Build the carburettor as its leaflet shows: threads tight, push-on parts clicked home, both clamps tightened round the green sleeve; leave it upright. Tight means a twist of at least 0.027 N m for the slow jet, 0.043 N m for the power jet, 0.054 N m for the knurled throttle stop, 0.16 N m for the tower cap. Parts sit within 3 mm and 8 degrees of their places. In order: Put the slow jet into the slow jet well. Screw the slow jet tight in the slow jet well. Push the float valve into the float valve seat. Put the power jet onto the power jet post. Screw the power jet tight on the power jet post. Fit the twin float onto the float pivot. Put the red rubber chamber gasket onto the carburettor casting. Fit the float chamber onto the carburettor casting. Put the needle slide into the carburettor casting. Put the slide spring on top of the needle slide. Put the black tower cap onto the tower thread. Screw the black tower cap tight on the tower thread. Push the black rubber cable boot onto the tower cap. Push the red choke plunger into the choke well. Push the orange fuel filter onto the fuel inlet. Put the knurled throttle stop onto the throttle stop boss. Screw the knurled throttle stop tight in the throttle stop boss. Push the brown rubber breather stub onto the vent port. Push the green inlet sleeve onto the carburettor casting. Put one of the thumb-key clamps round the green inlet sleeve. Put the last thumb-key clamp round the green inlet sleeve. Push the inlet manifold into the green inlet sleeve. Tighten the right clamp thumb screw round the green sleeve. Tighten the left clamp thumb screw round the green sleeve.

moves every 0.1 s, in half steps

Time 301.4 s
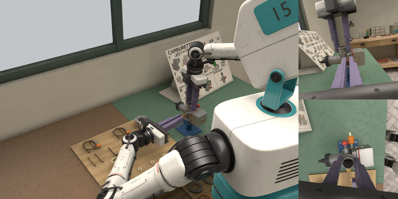C534 R546698531500600500539500408034e617622509 L535701516577500564564500423007e475693399

hold
hold
hold
L501500501500498500500
L503500503500496500500
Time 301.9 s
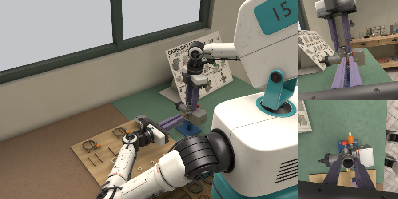C534 R546698531500600500539500408034e617622509 L535701516576500565565500424007e475693398

L504500504
L507500504
L508498506
L510498507
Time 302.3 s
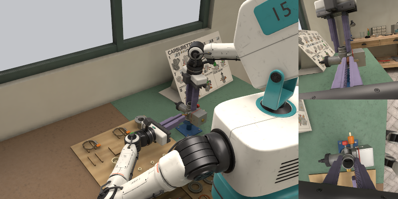C534 R546698531500600500539500408034e617622509 L536701518576500565565500424007e475694399

L510500507
L508500506
L508500506
L508500506
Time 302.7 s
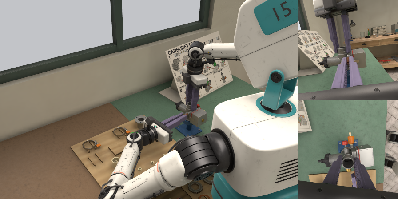C534 R546698532500600500539500408034e617622509 L538701519576500565565500424007e476694401

L508500506
L511500509
L514500512
R496498499 L515500513
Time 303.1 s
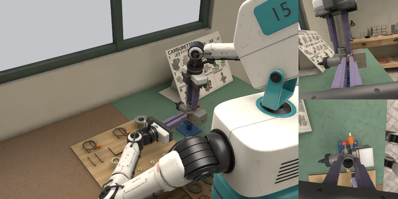C534 R547698532501600500540500408034e617622509 L538701519576500565565500424007e476694401

hold
L514500512
hold
R501502501500500500500 L501500501
L501500501500500500500
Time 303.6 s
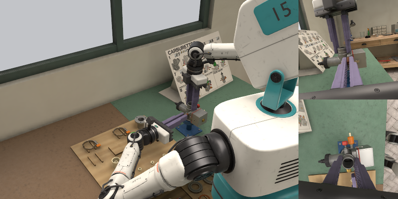C534 R547698532501600500540500408034e617622508 L539701519576500565565500424007e476694401

hold
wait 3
R501500501500500500516 L501500501500500500514
hold
hold
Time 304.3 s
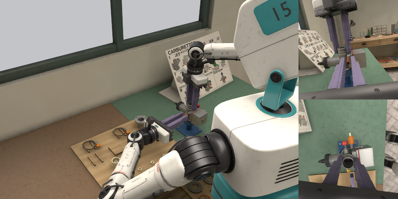C534 R547698532501600500540500408034e617622509 L539701519576501565565500424021e476694401

hold
hold
R500500500
R500496500 L497500497
R500478500 L482500484
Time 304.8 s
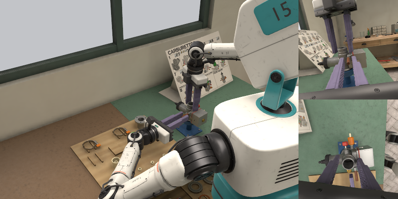C534 R547698532501600500540500408050e617622509 L539701519576500565565500424021e476694401

R501454501500498500524 L464500471497500503540
R510434507500484500500 L454504467487500515540
R524424519500468500500 L451506472478502529540
R543430536500458500500 L452506485471502539540
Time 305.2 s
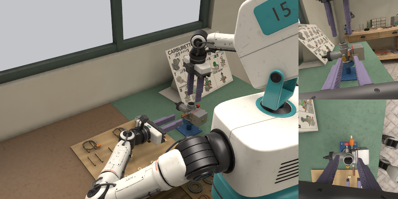C534 R549685534500600500551500414054e620617508 L529702513575515564565501424043e467684396

R558444549499450499500 L455504496465502545521
R564458555499446499500 L450502503464500546500
R561470555500444500500 L446500505464500543500
R556478552500444500500 L443500505464502543500
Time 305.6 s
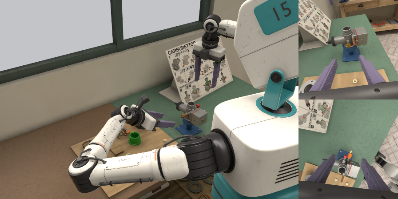C534 R561675544500600500577500436074e628615509 L520702513566550556564503423064e458664403

R550486549500444500500 L439502503464502546500
R543492548501444499500 L435502499464500546500
R540494547501446499500 L428504494462500545500
R541494549500446500500 L424510490462502545500
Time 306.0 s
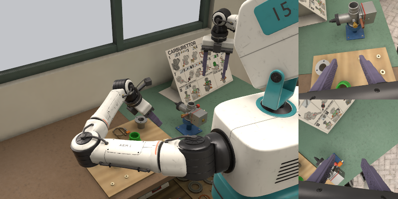C534 R573672556500600500598500479074e631616510 L503703512540585534563502422064e458654417

R544496552500450500500 L425516486464502543500
R540498545501462499500 L428526483464502543500
R533500535501478499500 L435538482465504542500
R519500520501490499500 L458542485474504531500
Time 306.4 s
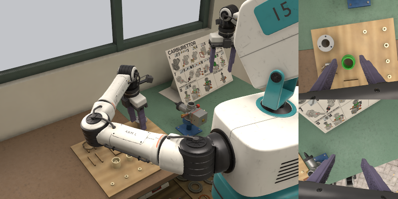C534 R581671565500600500600500507074e630618511 L489707509513598512561501421064e464647430

L479540490484502521500
L492526494491500511500
hold
hold
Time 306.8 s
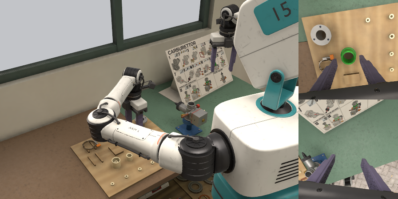C534 R582671567500600500600500509074e630618511 L484714508500600500561500421064e466648435

hold
L503520500500502500500
L503538500
L503546500
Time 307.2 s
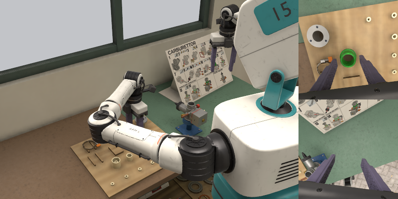C534 R582671567500600500600500509074e630618511 L485719508500600500560500420064e467650435

L501544501
L500536500
L499526499
L500514500
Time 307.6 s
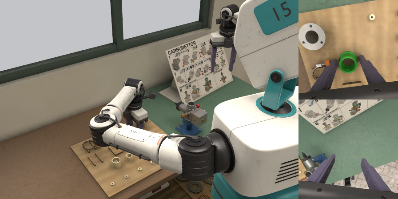C534 R582671567500600500600500509074e630618511 L485726508500600500560500420064e467653435

hold
hold
L500500500500500500477
hold
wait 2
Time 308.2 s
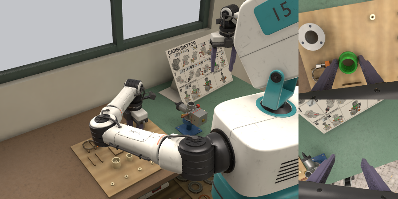C534 R582671567500600500600500509074e630618511 L485726508500600500560500420049e467653435

hold
hold
hold
hold
L503478500
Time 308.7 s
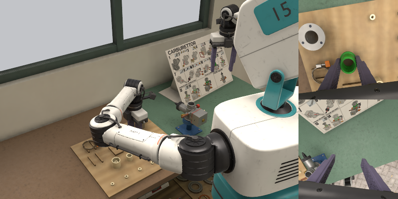C534 R582671567500600500600500509074e630618511 L485726508500600500560500420041e467653435

L511456503
R500500500 L531440512
L552432519
L565432524500502500500
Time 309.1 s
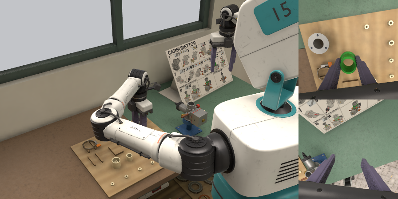C534 R582671567500600500600500509074e630618511 L491714510500600500560500420041e469649438

L572438525
L576444527
L577446528
L580448528
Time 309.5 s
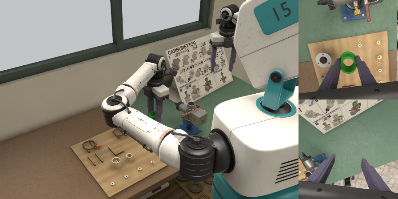C534 R582671567500600500600500509074e630618511 L508701516500600500559500420041e477643448

L581450530
L583454531
L583456531500502500500
L584458530
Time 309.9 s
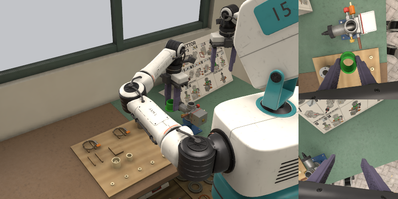C534 R582671567500600500600500509074e630618511 L526691523500600500559500419041e490637458

L586464531
L586476531
L579490530
L552512519
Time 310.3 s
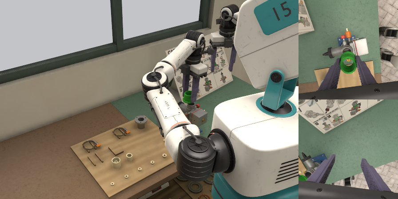C534 R582671567500600500600500509074e630618511 L545685530500600500559500419041e508633466

L524528510
L506522503
hold
hold
